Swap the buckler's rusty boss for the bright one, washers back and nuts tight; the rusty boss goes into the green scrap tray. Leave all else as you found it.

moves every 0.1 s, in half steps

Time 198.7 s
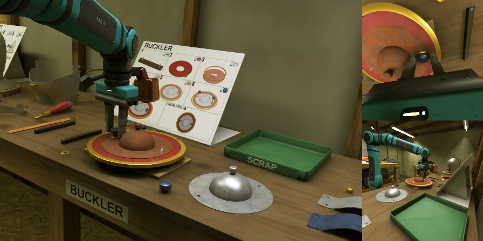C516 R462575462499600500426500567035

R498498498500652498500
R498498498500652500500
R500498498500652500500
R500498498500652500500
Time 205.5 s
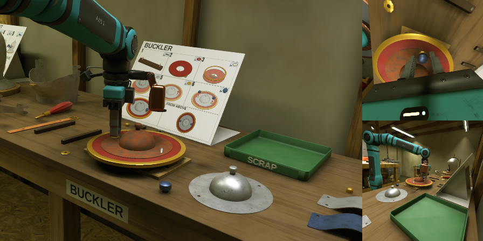C516 R462575462500600500510500600035

R500496498500652500500
R500498498500652500500
R499498496500650500500
R500498498500644500500
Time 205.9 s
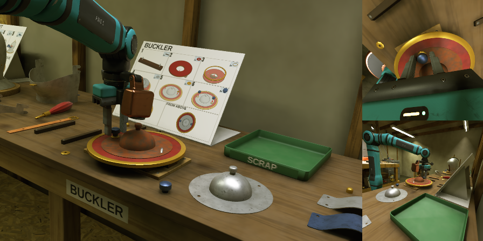C516 R462575462500600500574500568035

R500498498500608502500
R500498498500568502465
hold
R499498496498502500500
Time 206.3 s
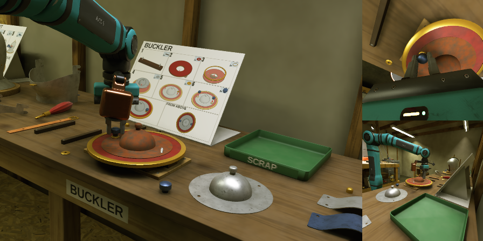C516 R462575462500600500597500525023

R499498496500456500500
R499498496500408500500
R499498496500372500500
R499498496500354500500
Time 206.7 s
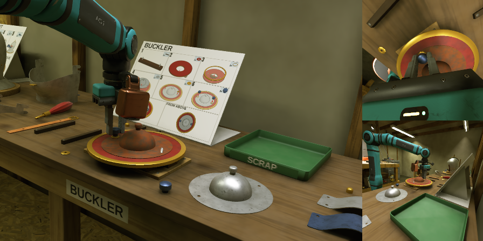C516 R462575462500600500581500558023

R500498498500348500500
R500498498500346500500
R500498498500346500500
R500498498500348500500
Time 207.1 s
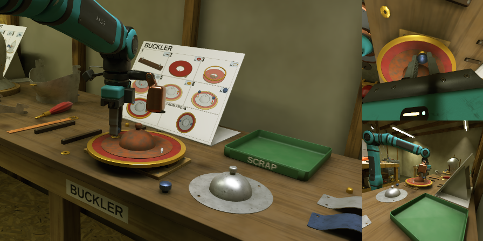C516 R462575462499600500501500600023

R500498498502348500500
R500498498502348500500
R500498498502348500500
R500498498502348500500
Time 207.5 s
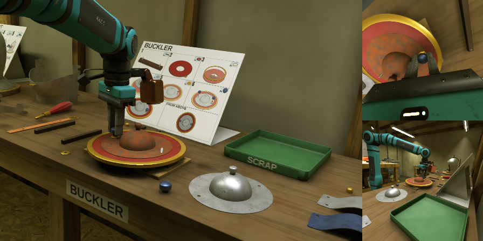C516 R462575462500600500427500568023

R500498498502348500500
R500498498502346500500
R500498498500346500500
R500498498500346500500
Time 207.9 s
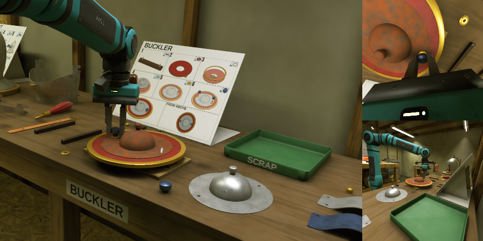C516 R462575462500600500400500501023

R500498498500348500500
R500498498500348500500
R500498498500348500500
R500498498500348500500
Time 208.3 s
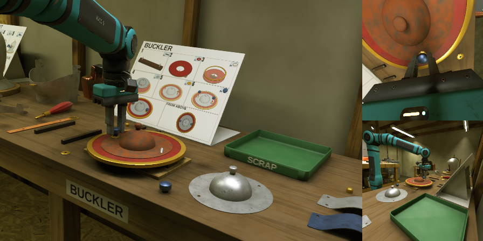C516 R462575462500600500440500420023

R500498498500348500500
R500498498500348500500
R500498498500346500500
R500498498500346500500
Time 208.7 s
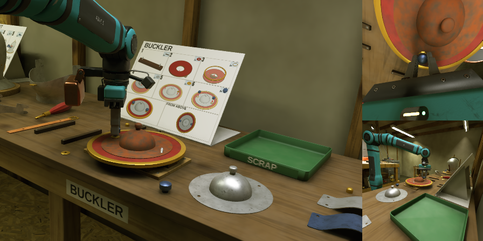C516 R462575462500600500508500400023

R500498498500346500500
R500498498500356500500
R500498498500394500500
hold
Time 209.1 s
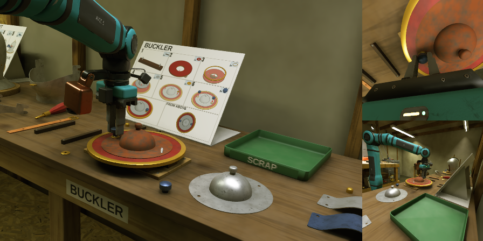C516 R462575462500600500579500439023

hold
R499498496500492500500
hold
hold
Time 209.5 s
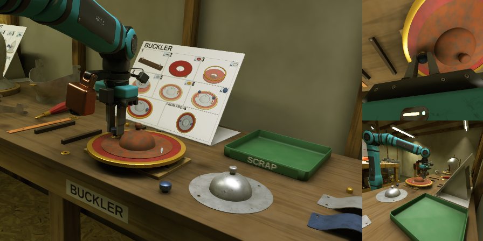C516 R462575462500600500583500444023

hold
R500498498500502500512
R500498498500510500500
R500498498500548500500
R500498498500592500500
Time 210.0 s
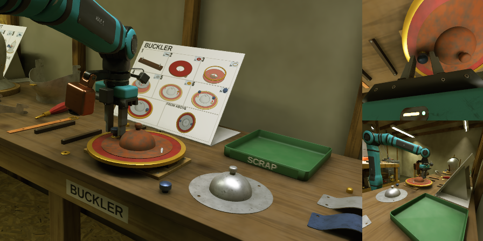C516 R462575462500600500581500442035

R499498496500626500500
R499498496500644500500
R499498496500650502500
R500498498502652502500
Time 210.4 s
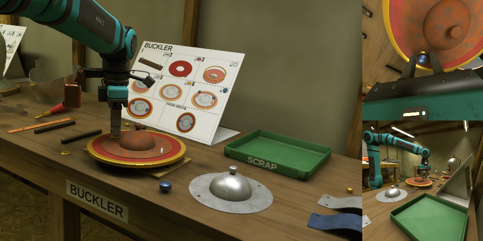C516 R462575462500600499519499402035

R500498498502652500500
R500496498500652500500
R500496498500652500500
R500496498500652500500
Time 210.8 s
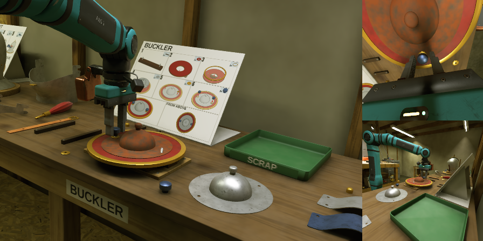C516 R462575462500600499440499420035

R499498496502650500500
R499498496502650500500
R499498496502652500500
R500498498500652500500
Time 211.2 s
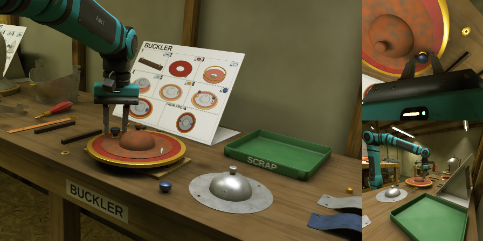C516 R462575462500600500400500490035

R500498498500652500500
R500498498500652500500
R500496498500652500500
R500496498500652500500
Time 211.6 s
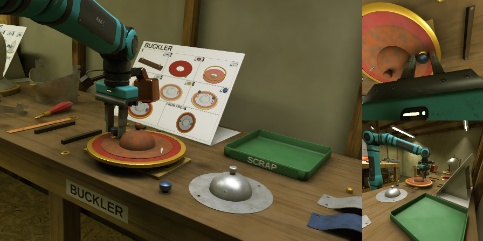C516 R462575462499600500426499567035

R500496498500650500500
R500498498498650500500
R500498498498650500500
R500498498498652500500
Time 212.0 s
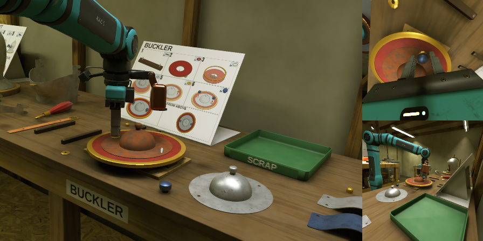C516 R462575462499600500499500600035

R500498498500652498500
R499498496500652500500
R497498496500652500500
R500496498500644500500
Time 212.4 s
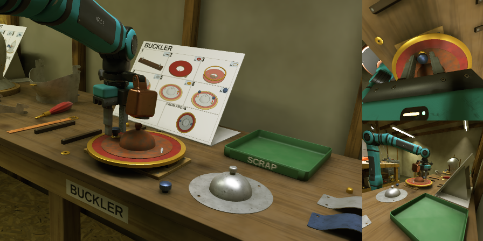C516 R462575462500600500574500568035

R500496498500610500500
R500498498500568500465
hold
R500498498500502500500
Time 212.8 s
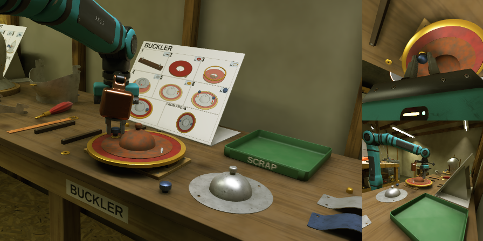C516 R462575462500600500597500525023

R500498498500454500500
R500498498500408500500
R500498498500372500500
R500498498500354500500
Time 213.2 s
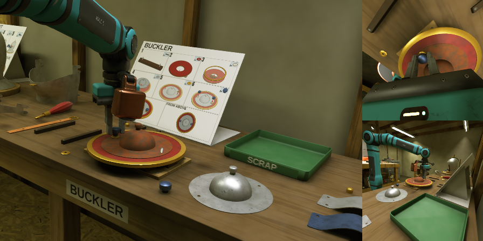C516 R462575462500600500581500559023

R500498498500350500500
R499498496500348500500
R499498496500348500500
R499498496500348500500
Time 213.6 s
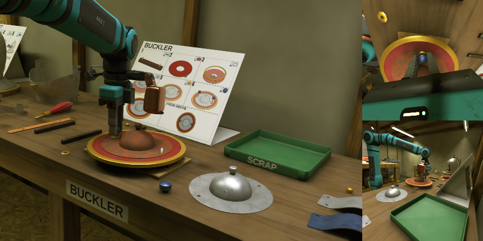C516 R462575462500600500512500599023

R499498496500348500500
R499498496500348500500
R499498496500346500500
R500498498500346500500
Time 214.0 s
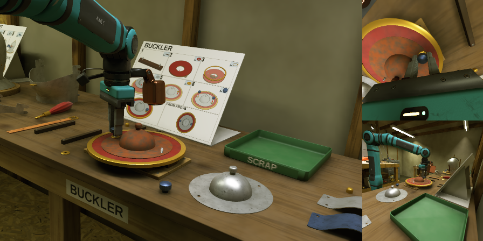C516 R462575462500600500434500575023

R500498498500346500500
R500498498500348500500
R500498498502348500500
R500498498502348500500
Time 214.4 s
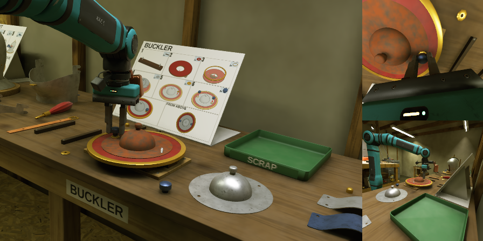C516 R462575462500600500401500512023

R500498498502348500500
R500498498500348500500
R500498498500348500500
R500498498500346500500
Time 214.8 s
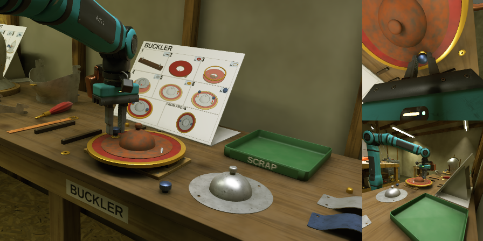C516 R462575462500600500432500427023

R500498498500346500500
R500498498500346500500
R500498498500348500500
R500500498500348500500
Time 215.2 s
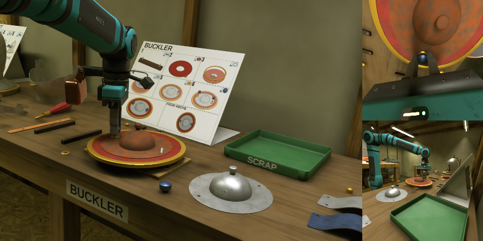C516 R462575462500600500509500400023

R500500498500348500500
R500500498500354500500
R500500498500394500500
R500500498500438500500
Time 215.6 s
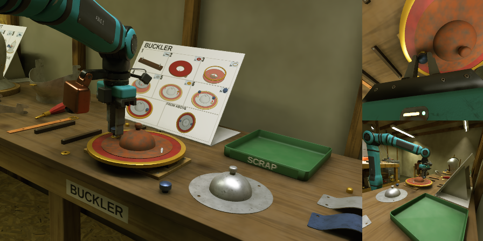C516 R462575462500600500572500430023

hold
hold
hold
hold
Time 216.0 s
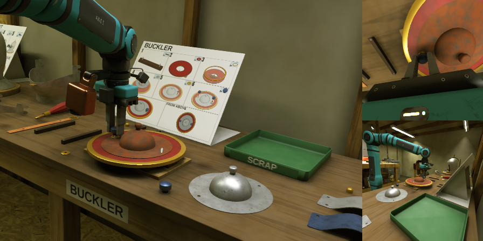C516 R462575462500600500583500444023

R500500498500502502512
R500500498500512502500
R500500498500550500500
R499496496500594500500
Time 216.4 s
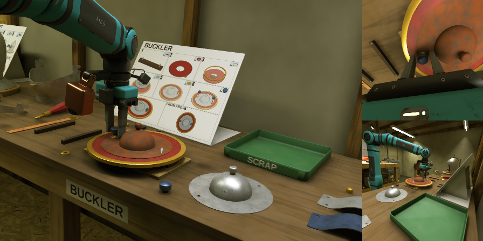C516 R462575462500600500575500434035

R499496496500628500500
R499496496502644500500
R500498498502650500500
R500498498500650500500
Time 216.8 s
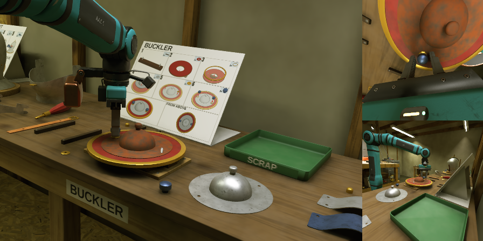C516 R462575462500600500508500400035

R500498498500652500500
R500498498500652500500
R499496496502652500500
R499496496502652500500
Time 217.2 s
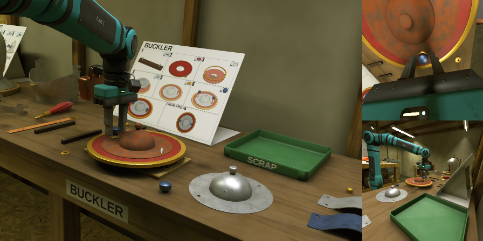C516 R462575462500600499440499420035

R499496496502652500500
R500498498500652500500
R500498498500650500500
R500498498500650500500
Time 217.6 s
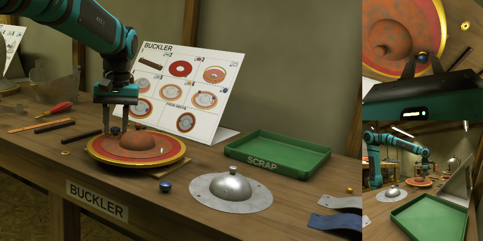C516 R462575462500600500400500501035

R500496498500650500500
R500496498500652500500
R500498498500652498500
R500498498500652498500
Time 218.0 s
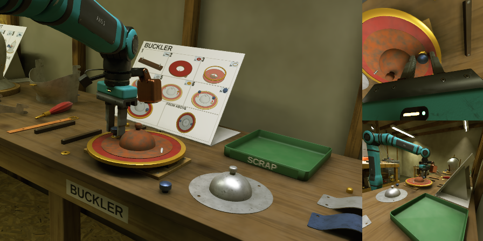C516 R462575462500600500433500574035

R499498496500652498500
R499498496500652500500
R499498496500652500500
R500498498500652500500
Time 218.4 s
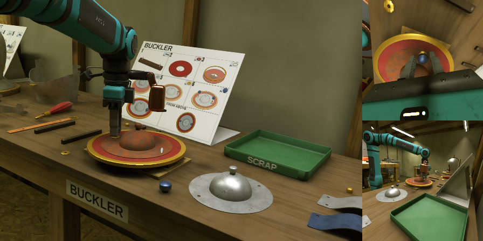C516 R462575462500600500510500599035

R500496498500652500500
R500496498500652500500
R500496498500650500500
R500498498500644500500
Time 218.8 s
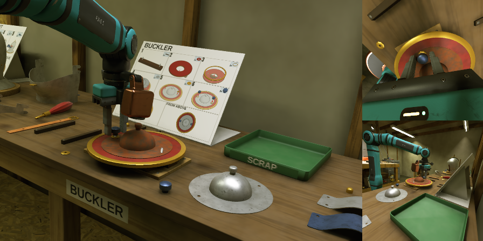C516 R462575462500600500580500560035

R500498498500608500500
R500498498500568500465
hold
R500498498500502502500
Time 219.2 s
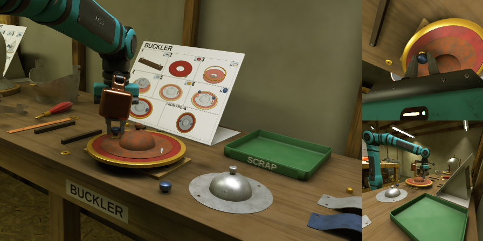C516 R462575462500600500597500525023

R500498498500454502500
R500498498500408500500
R500498498500372500500
R500498498500356500500
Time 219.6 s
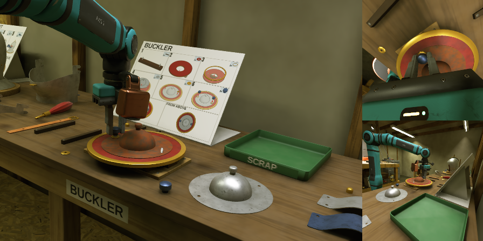C516 R462575462500600500575500566023

R500498498500350500500
R499498496500348500500
R499498496500346500500
R499498496500348500500
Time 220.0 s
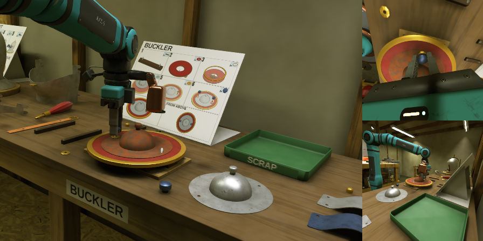C516 R462575462500600500512500599023

R499498496500348500500
R499498496500348498500
R499498496500346498500
R499498496500346500500
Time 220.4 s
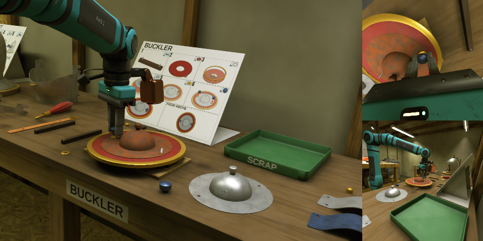C516 R462575462500600500427500568023

R499498496500348500500
R499498496500348500500
R499498496500348500500
R499498496500346500500
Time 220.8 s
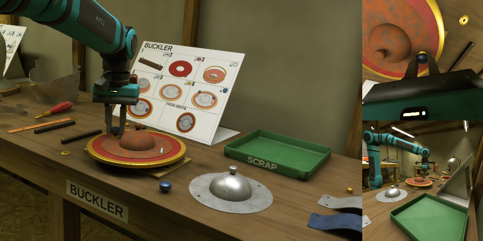C516 R462575462500600500400500491023

R499498496500348500500
R499498496500348500500
R500498498500348500500
R500498498500346500500
